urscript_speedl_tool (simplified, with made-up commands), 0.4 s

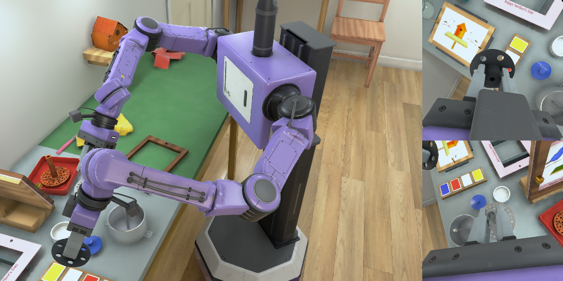R -327 690 727, -35 75 -56, -85 0 53, 17. L -293 695 488, -42 87 -27, -4 28 96, 29. Base. Camera 877, 1 63 78, 100 -1 0

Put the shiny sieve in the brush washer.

right: speedl(in_tool([0.011, -0.197, -0.026, 0.21, 0.00, -0.25]), a=5)
right: rq_move(254)
left: speedl(in_tool([0.000, 0.000, 0.000, 0.00, 0.00, 0.00]), a=5)
left: rq_move(255)
set_base([0.000, 0.000, 0.000])
